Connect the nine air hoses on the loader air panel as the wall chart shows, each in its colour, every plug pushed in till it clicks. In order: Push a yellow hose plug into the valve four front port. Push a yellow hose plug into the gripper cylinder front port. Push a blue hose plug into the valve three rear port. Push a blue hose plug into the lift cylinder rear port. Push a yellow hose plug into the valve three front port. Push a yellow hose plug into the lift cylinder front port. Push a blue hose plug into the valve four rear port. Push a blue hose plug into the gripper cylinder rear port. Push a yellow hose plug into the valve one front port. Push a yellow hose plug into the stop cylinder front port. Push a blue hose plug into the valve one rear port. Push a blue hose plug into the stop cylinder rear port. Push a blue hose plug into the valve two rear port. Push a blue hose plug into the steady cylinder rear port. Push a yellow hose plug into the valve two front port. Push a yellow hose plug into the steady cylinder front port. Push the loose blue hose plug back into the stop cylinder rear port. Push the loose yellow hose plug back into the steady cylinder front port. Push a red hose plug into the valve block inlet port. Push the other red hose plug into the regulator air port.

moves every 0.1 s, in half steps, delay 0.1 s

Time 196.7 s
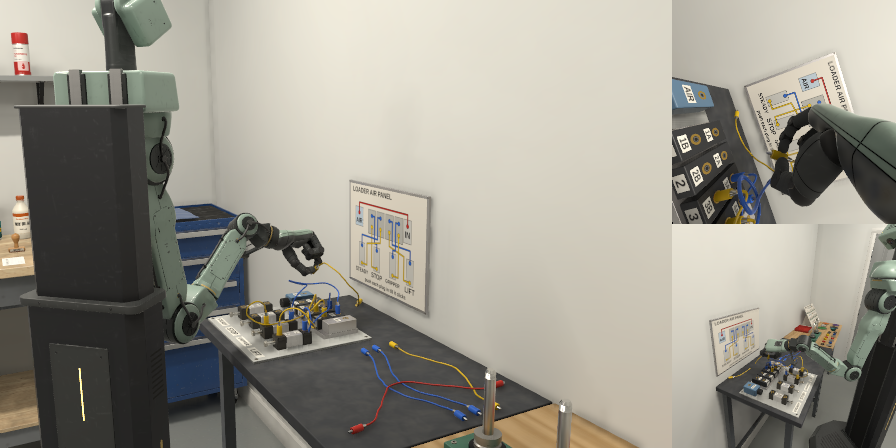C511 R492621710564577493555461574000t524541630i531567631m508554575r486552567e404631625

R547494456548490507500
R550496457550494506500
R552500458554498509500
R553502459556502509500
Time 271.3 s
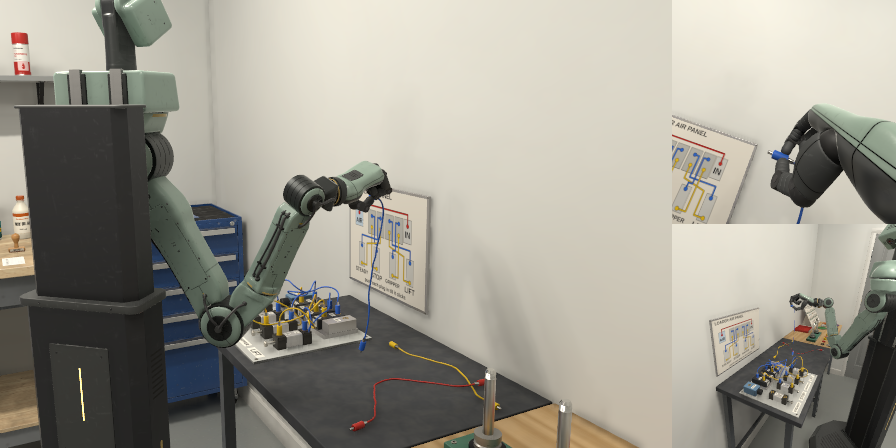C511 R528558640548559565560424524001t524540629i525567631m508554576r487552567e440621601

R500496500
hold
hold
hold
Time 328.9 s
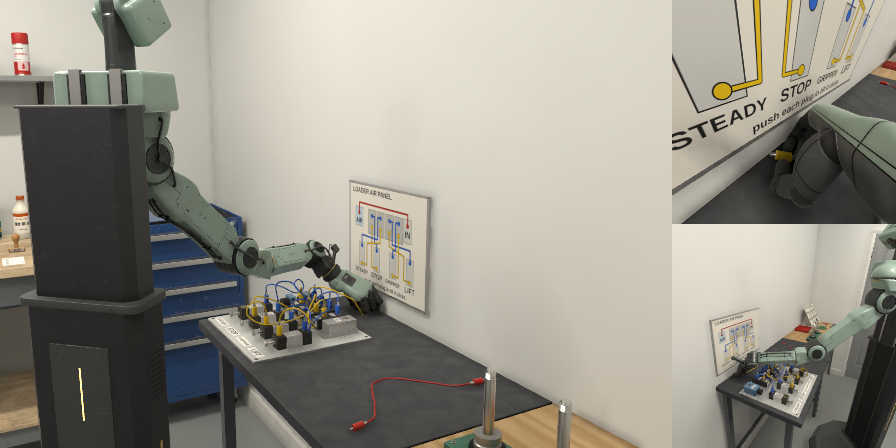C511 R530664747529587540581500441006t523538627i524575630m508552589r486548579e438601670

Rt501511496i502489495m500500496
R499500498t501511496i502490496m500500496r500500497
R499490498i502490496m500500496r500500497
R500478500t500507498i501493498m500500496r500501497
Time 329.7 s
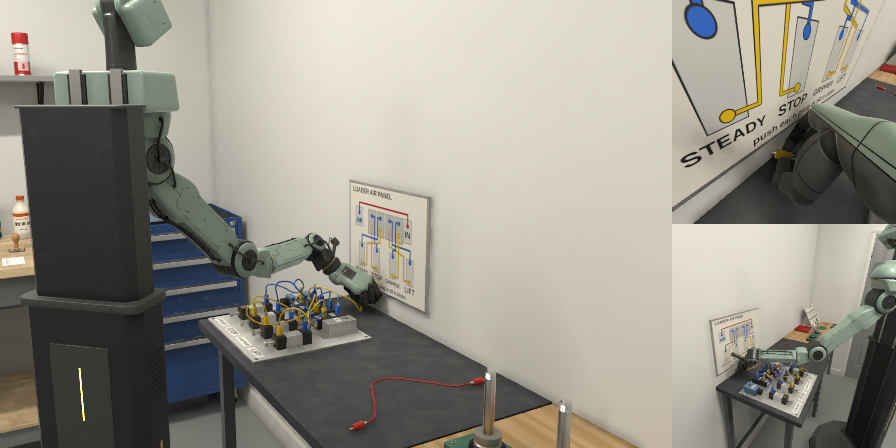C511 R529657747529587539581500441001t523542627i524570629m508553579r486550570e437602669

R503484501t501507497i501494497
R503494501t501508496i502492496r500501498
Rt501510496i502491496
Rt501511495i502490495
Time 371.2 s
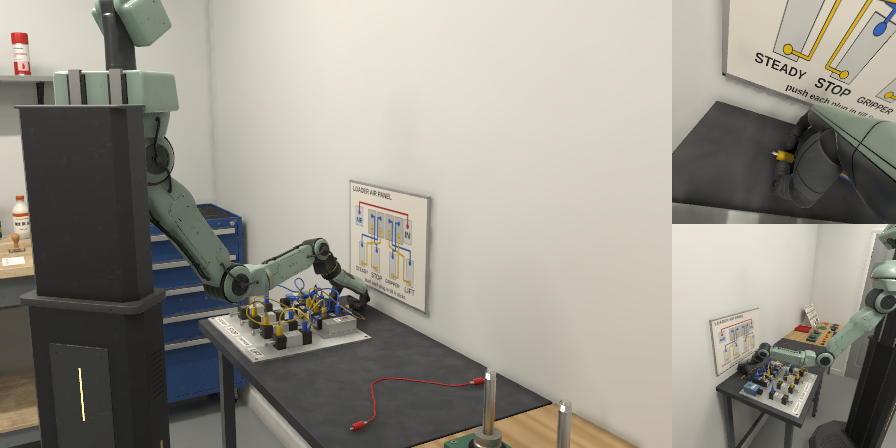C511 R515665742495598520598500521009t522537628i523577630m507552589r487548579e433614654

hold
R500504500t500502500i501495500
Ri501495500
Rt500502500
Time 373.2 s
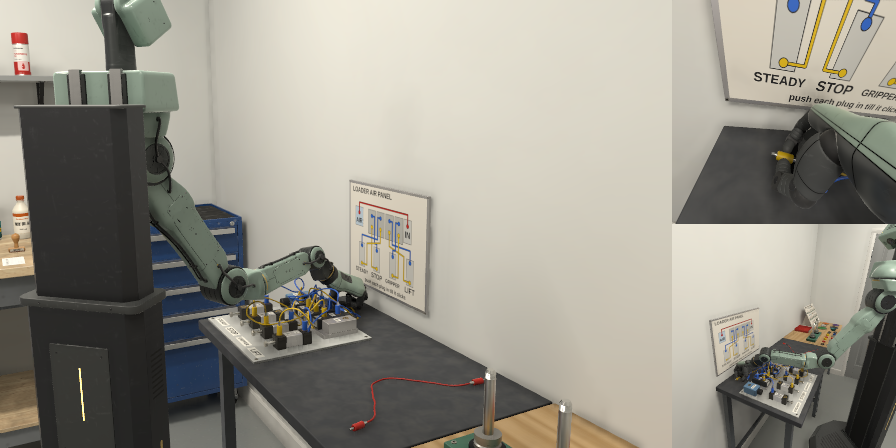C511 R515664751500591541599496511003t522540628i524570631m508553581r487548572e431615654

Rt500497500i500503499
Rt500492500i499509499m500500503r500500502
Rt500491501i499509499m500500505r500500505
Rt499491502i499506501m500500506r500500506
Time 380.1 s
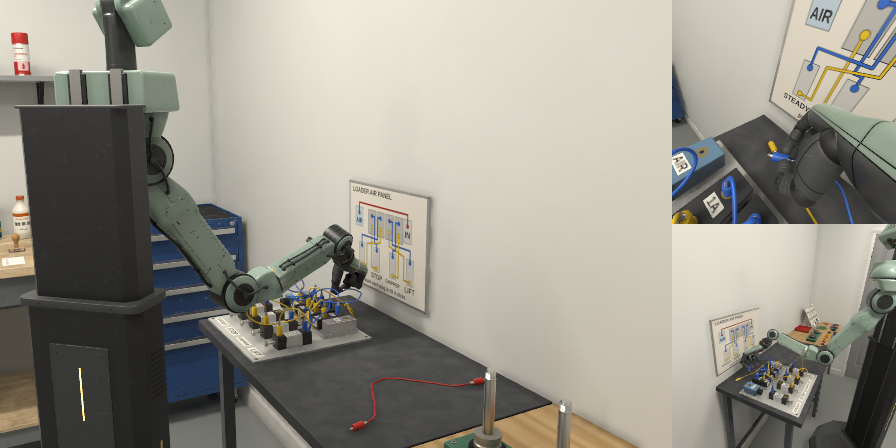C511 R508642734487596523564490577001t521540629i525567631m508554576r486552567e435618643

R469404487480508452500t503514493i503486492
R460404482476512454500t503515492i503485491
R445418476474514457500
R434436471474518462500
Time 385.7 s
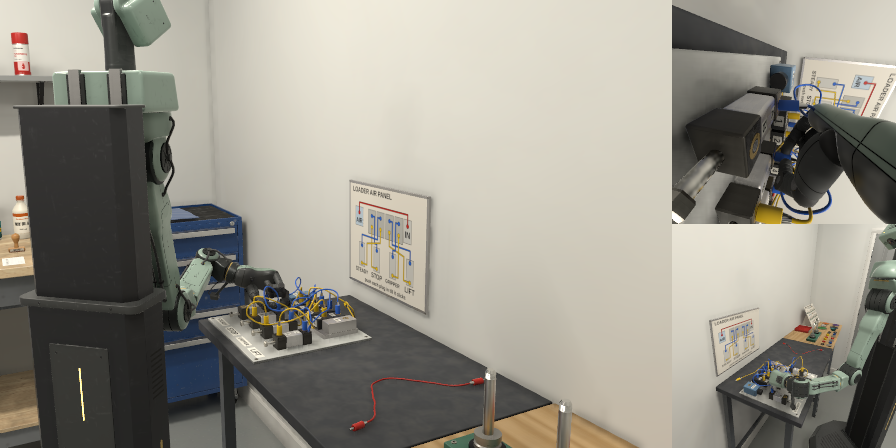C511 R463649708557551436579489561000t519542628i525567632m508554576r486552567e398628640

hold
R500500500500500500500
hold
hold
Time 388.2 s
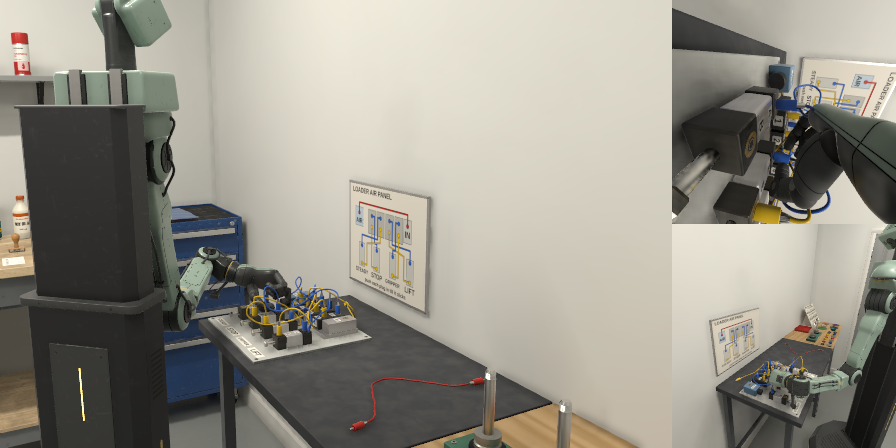C511 R463649708557553436579489561012t522534629i523579630m508552589r487549579e398628639

hold
R498500501496500497500
R499500503494502496500
R495496507494502496500
R490488512
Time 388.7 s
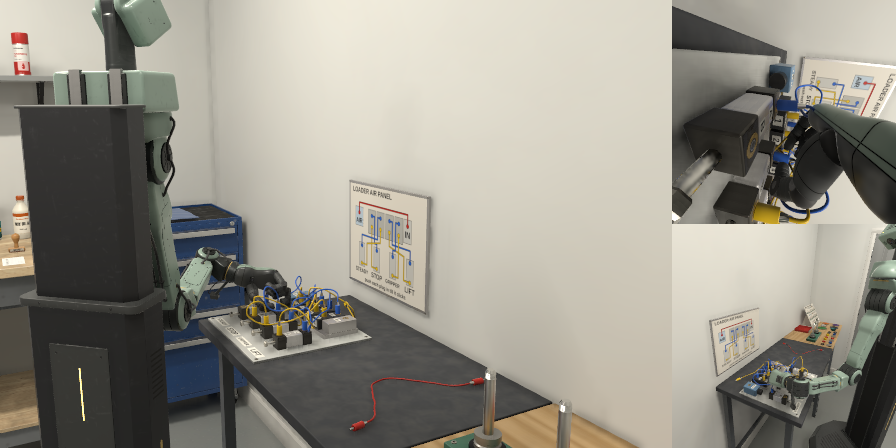C511 R462648709557550435579489561012t522534629i523579630m508552589r487549580e398628641

R486474516
R485460519
R488446515
R493432508
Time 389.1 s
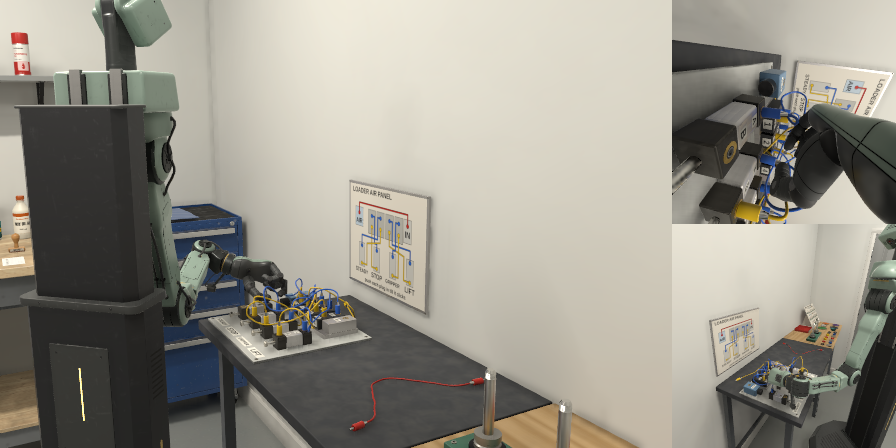C511 R459640712557549435579490561012t522534629i523579630m508552589r487549580e398626645

R501420502504500500500
R507412501513498503500
R517408503529498503500
R528406506549496504500
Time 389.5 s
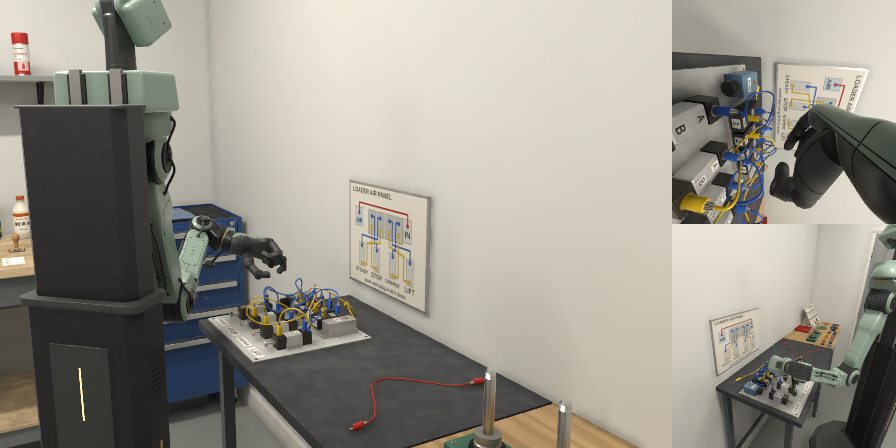C511 R461621713557558442578484560012t522534629i523579630m508552589r487549580e399625648

R544412511562496507500
R565426518569496508500
R585448531567498508500
R599472544557500511500
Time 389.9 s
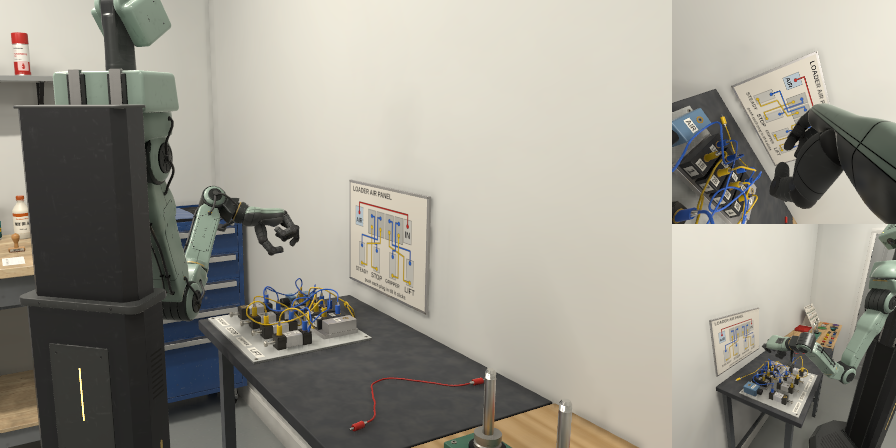C511 R472606718554580475578463550012t522534629i523578630m508552589r487549580e403624649

R608494553548502514500
R609512555542502517500
R598532551542502521500
R581556544540502525500
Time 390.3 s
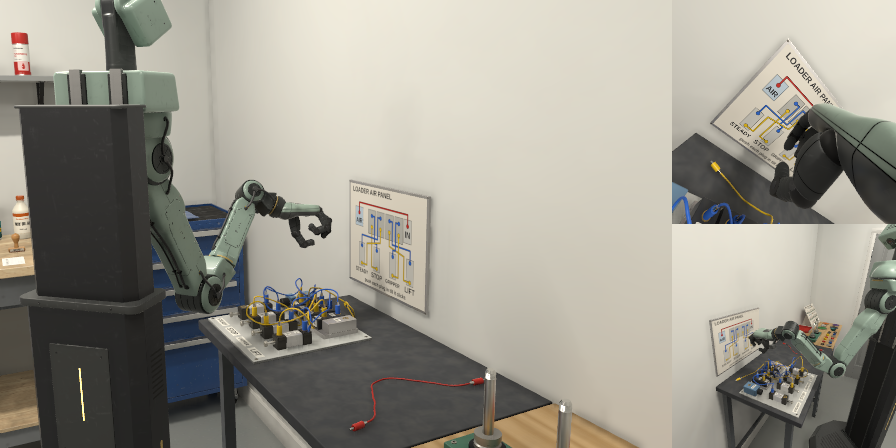C511 R497607732540591508585459532012t522534629i523578630m508552589r487549580e418620653

R561582536535502529500
R544606529534502536500
R534616527533504539500
R531620525533508542500
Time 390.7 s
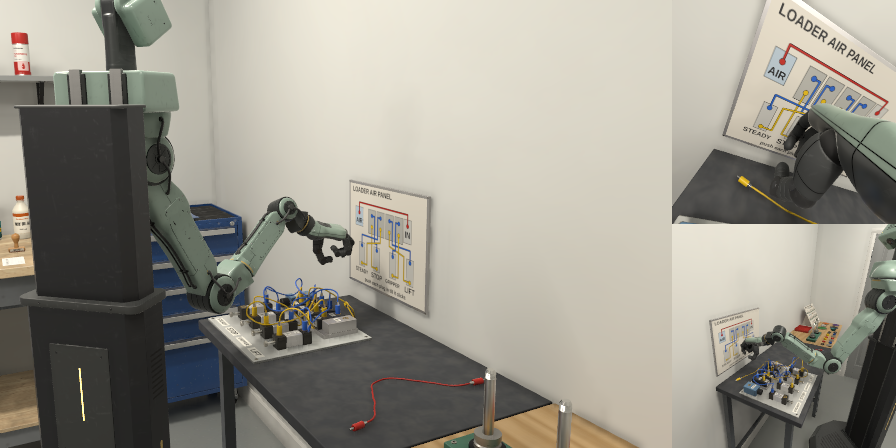C511 R508628741516594531595477521012t522534629i523578630m508552589r487549580e425620650

R527616522529510539500
R523606519524510533500
R518592513516508523500
R513574509507506510500
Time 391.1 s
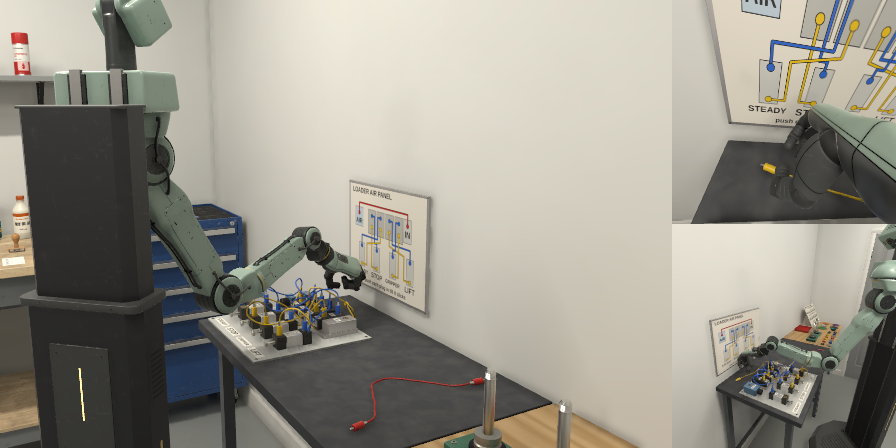C511 R512650746495588547599499512012t522534629i523578630m508552589r487549580e429619648

R509558504502504504500
R505540502
R503524501
hold
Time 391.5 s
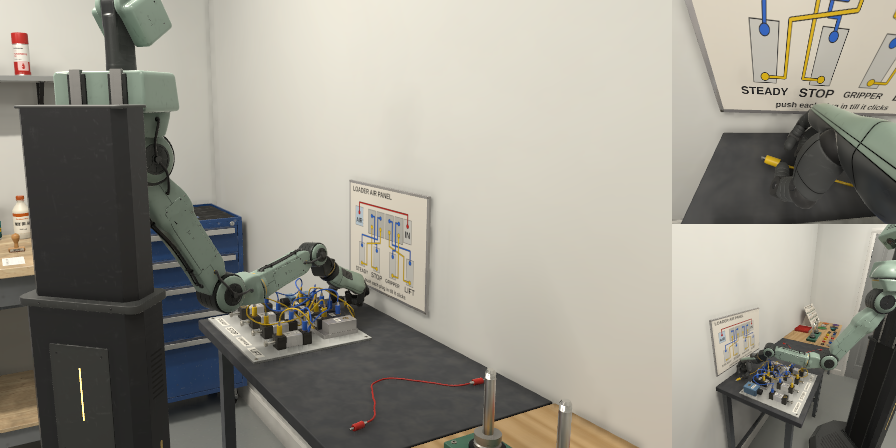C511 R514659747495587548599500511012t522534629i523578630m508552589r487549580e430618648

R497504499
R497502499
hold
R498506505
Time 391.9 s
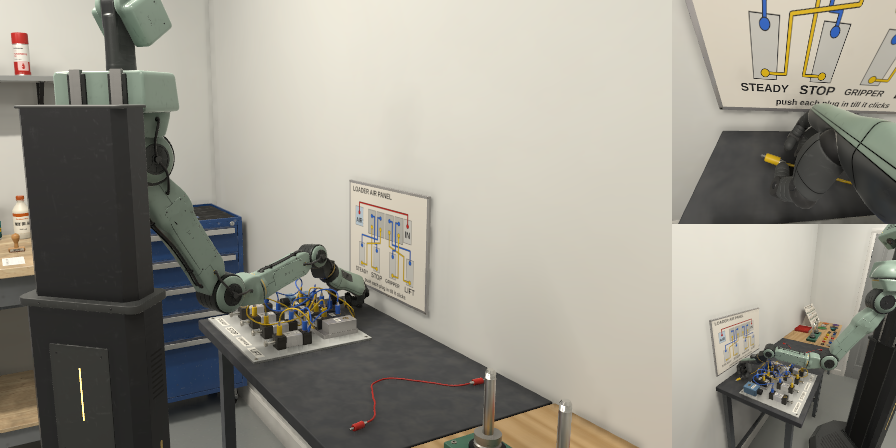C511 R514659747495587548599500511012t522534629i523578630m508552589r487549580e430618648

R497516515
R496524518t500503500i500497500
R497524513t501503499i501497499r500500499
R499518507t501500500i500499500r500499500
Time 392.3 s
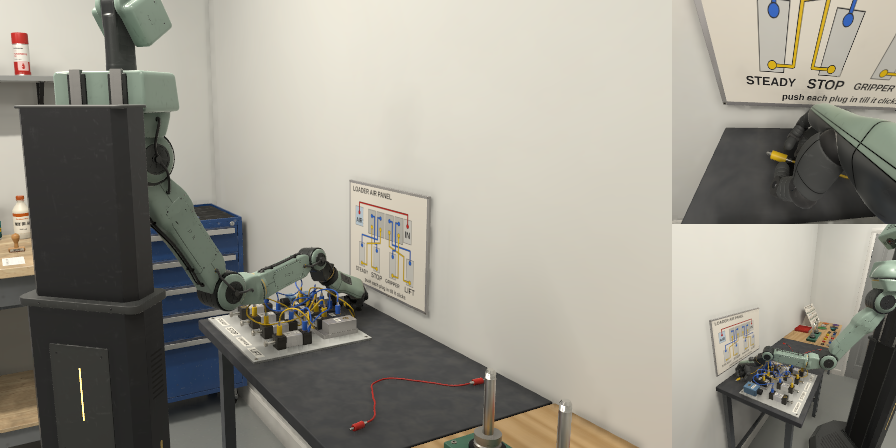C511 R513664750495588548599500511009t522536629i523576630m508552589r487549580e430617650

Rt500500499i500499500
Rt500504498i501495498m500500498r500500498
Rt500509497i502490496m500500496r500500496
R498504501t501513495i502487494
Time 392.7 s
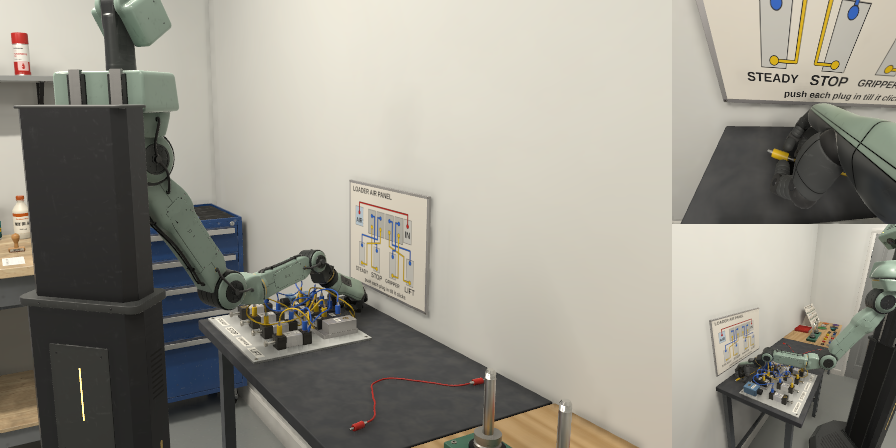C511 R513665750495587548599500511003t523540626i525572628m508552587r487548577e430617650

Rt501511496i502490496m500500496r500500496
R500492500m500500496r500500497
R500480500t500508497i501492497m500500496r500500497
R500462500t500504499i500495499m500500496r500501497
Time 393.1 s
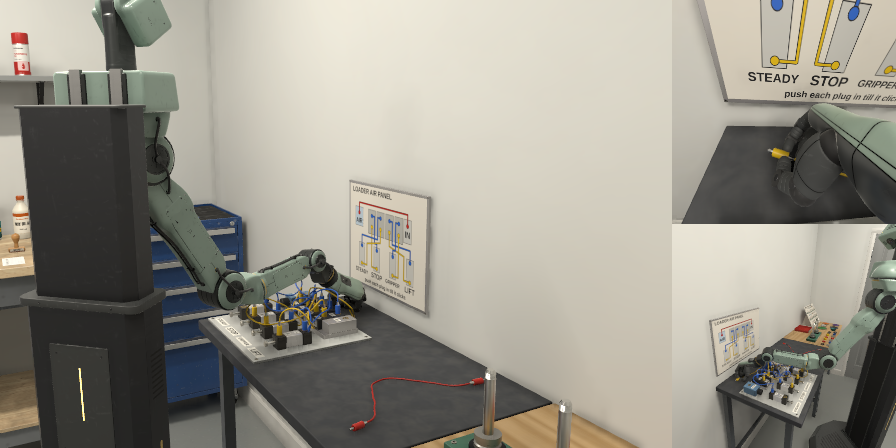C511 R513663750495587548599500510000t523543626i525570629m508552582r487548573e430617650

R499452498t500502500i500497500m500500496r500501497
R500458500r500501497
R500472500t500505499i501494498m500500497r500501497
R500486500m500501497
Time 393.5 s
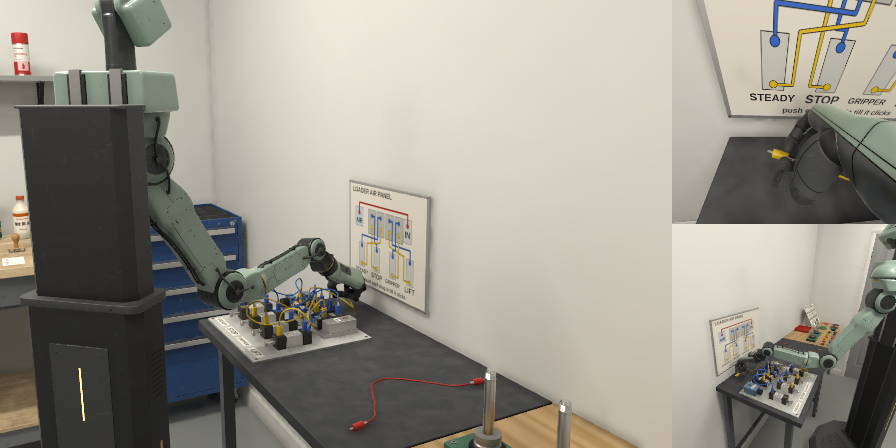C511 R513654750495587548599500510000t522543627i525570630m508552578r486549569e431617651

Rr500501498
Rt501506498m500501499r500502499
Ri501494498
hold
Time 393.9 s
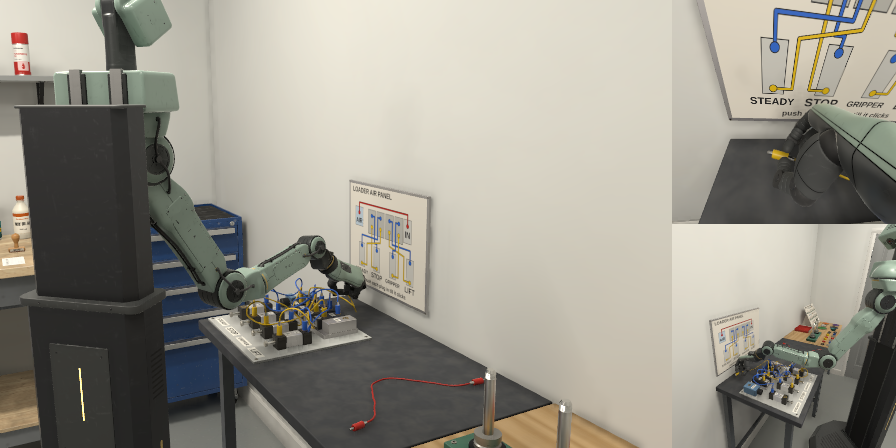C511 R513654750495587548599500510000t522543628i524570630m508554576r486552568e431617651

R498498501500498500500
R493484499496496493500
R484464495492492484500
R469432491485486471500
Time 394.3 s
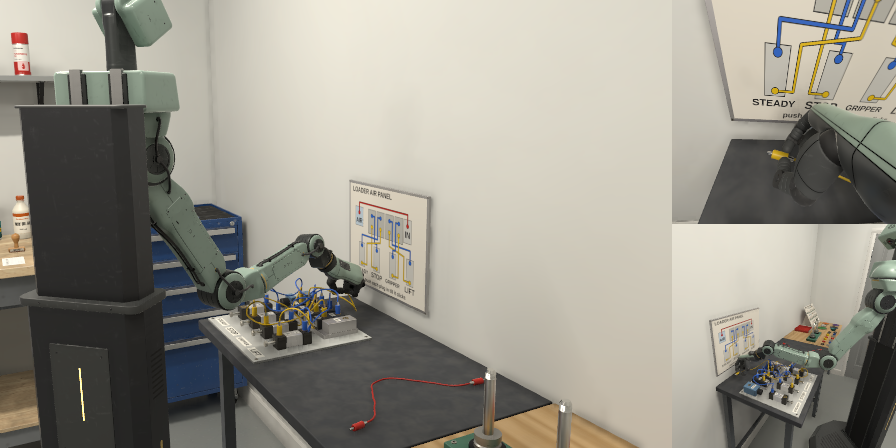C511 R512650750499589545599494514000t522543628i524570631m508554576r486552568e429618650

R457402486479482459500t501507497i501492496
R444384482475482455500t502509496i502491495
R435380479469484453500t502510495i502490494
R423396476465486457500t502512494i502489494
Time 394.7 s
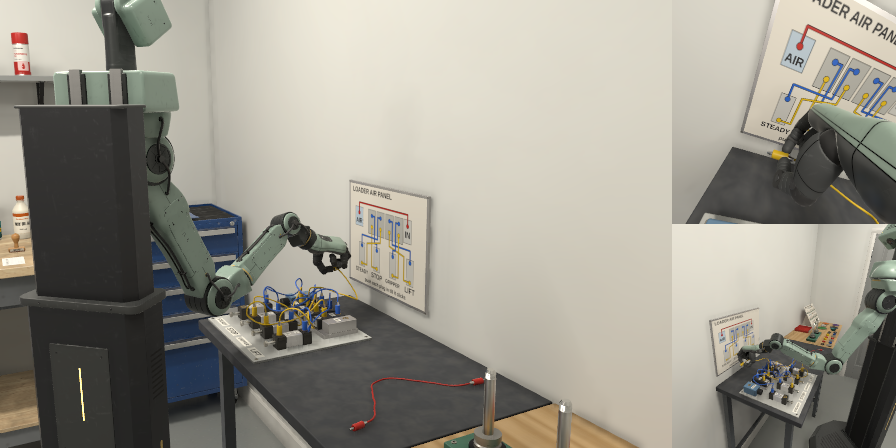C511 R501626745525592530589466530000t522543628i525569630m508554576r486552568e420621649

R409422470462486461500t502513493i502488493
R389454462458486465500t502514493i503487493
R373480457454486472500
R365496456449484474500
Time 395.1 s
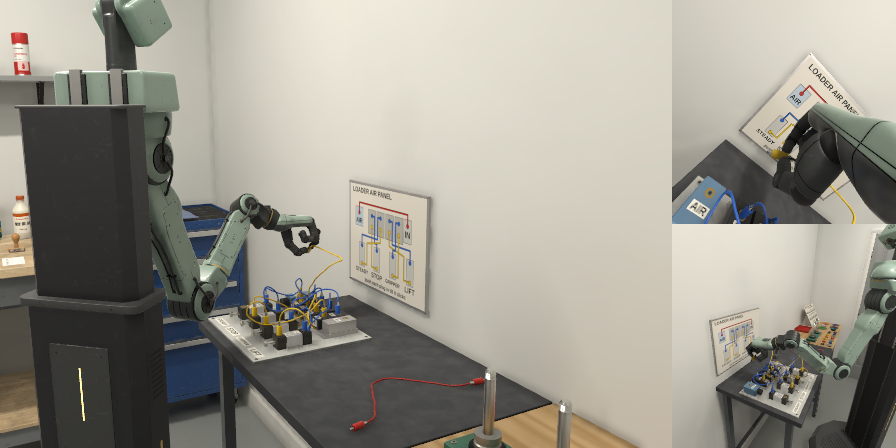C511 R478614736548588506574456552000t522543628i526569631m508554576r486552568e408625646

R365508456445484476500
R374526459441486476500
R382542462435488477500
R399556469433490478500
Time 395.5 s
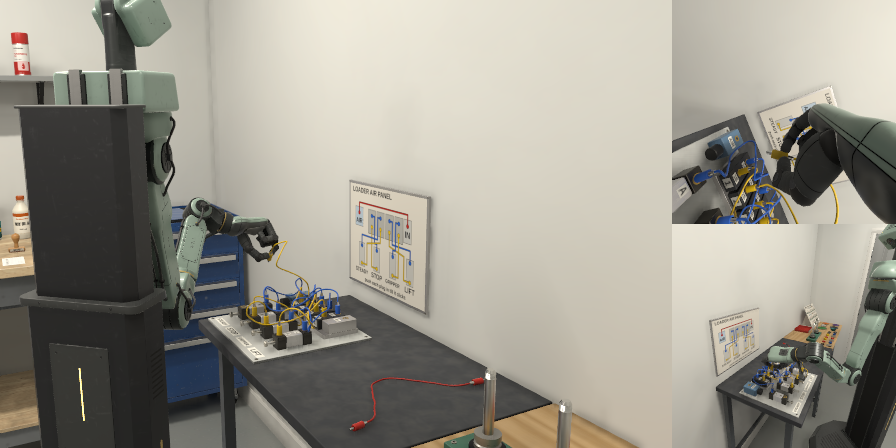C511 R450618725565572476559472576000t523543628i527569631m508554576r486552568e396628640

R415566474435494479500
R439572482450496485500
R463572490468498490500
R484568495482500496500
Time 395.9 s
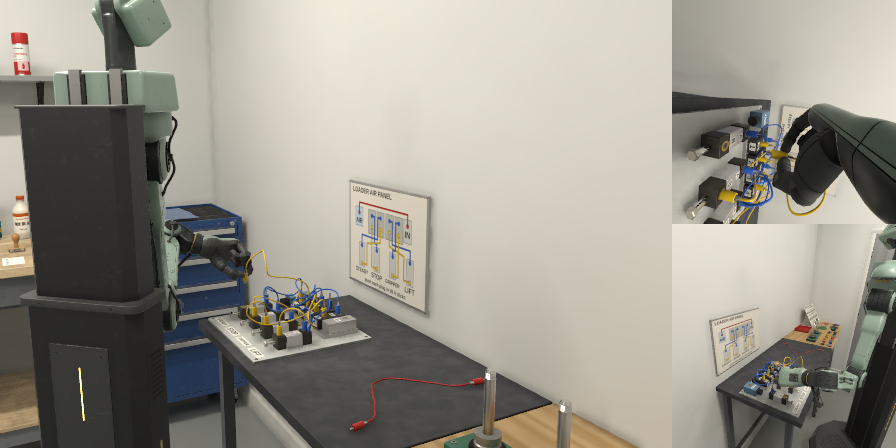C511 R437632720575550456554494584000t522543628i527569631m508554576r486552568e391629637

R496558497
R500544500
R500528500i500487493
R500514500t503512495i500488494
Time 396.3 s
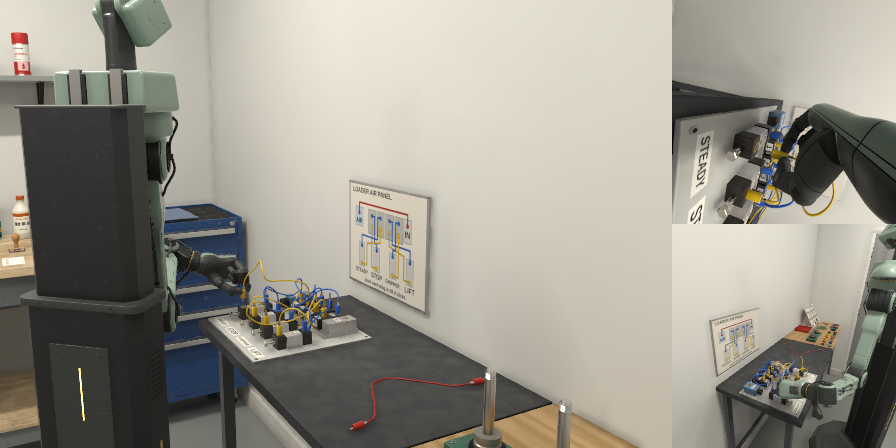C511 R436642719574549454554497584000t522543628i526569631m508554576r486552568e391629636

Rt502507497i499493496m500501499r500500499
Rt502506497i501494497
hold
hold
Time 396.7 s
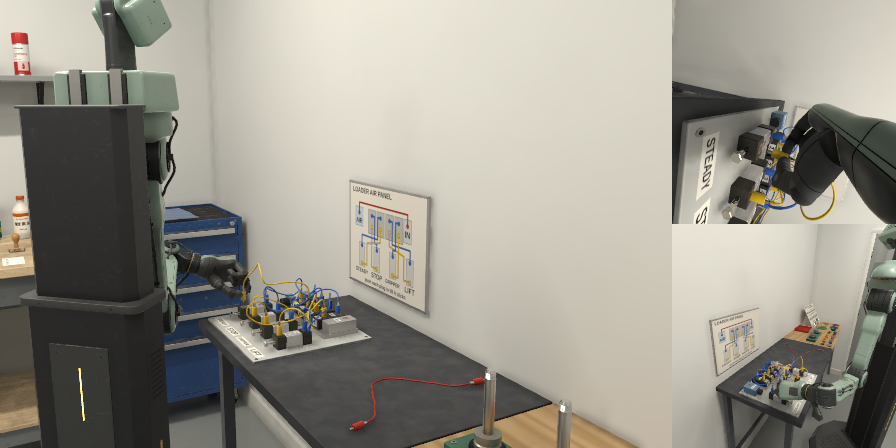C511 R436642719574549454554497584000t523543628i524569631m508555575r486552567e391629635

R498504501496500497500
R497510504492500493500
R499514503494500492500
R499516503495500496500
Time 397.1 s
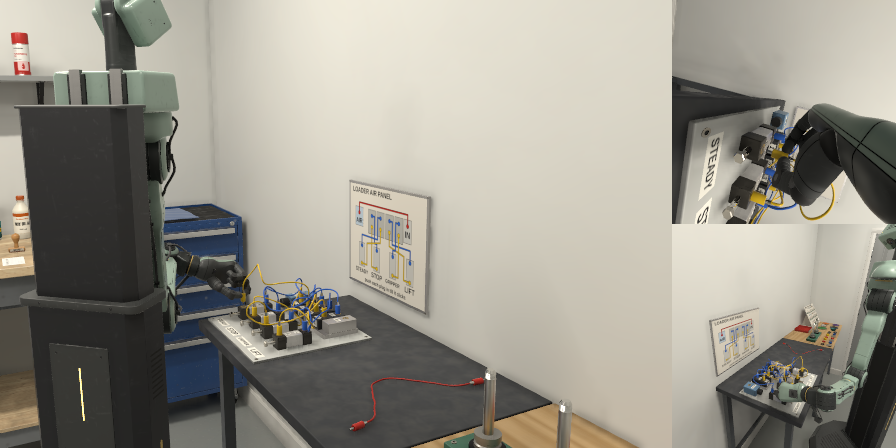C511 R436644720576544453554498584000t523543628i524569631m508555575r486552567e391629636

R500514500
R500512500
Rt501507497i501493496m500500501r500500501
Rt502509496i502492495
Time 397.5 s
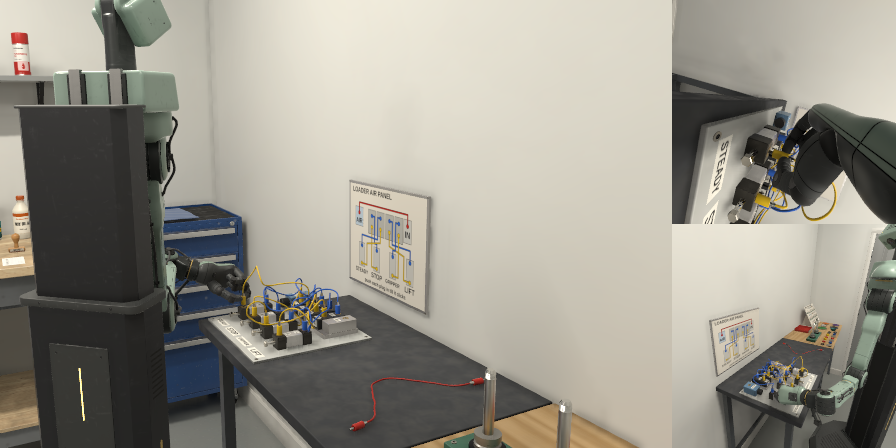C511 R436646720576543452554498584000t523543628i524569631m508555575r486552567e391629637

Rt502510496i502490495
Rt502512495i502489494
Rt503513494i502487493
Rt504518490i504482490
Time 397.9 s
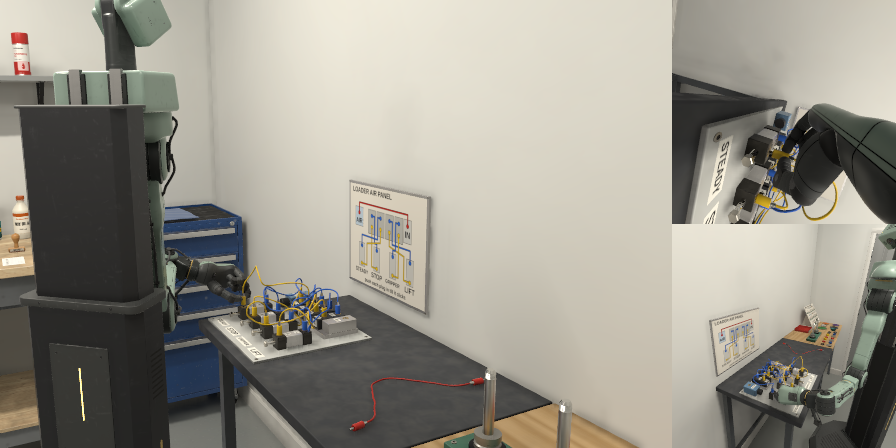C511 R436646720576543452554498584000t522543628i524570630m508555576r486552568e391629637

R501506497t504519490i504481489
R501510497
R501514497t504520489
R501520497
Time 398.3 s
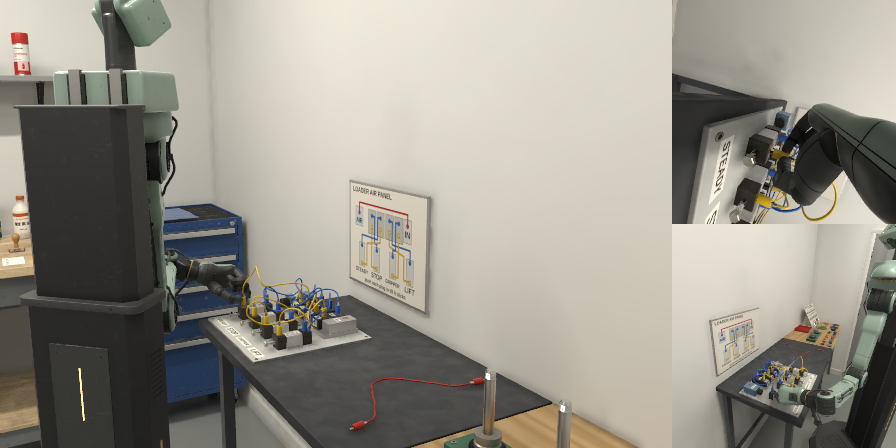C511 R436647720576543452554498584000t522544628i524570631m508555576r486552568e391629636

R501526497
R502526495t503519489
hold
R503512496
